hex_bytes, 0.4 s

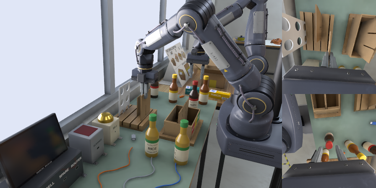R 300 355 1170, 0 100 0, -92 0 40, 44. L 22 392 975, 0 100 1, 91 0 -40, 3. Base. Camera 555, 1 37 93, 100 -2 0

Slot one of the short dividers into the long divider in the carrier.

8008008008008008009A2842A415BB8188003E3FFF800800800
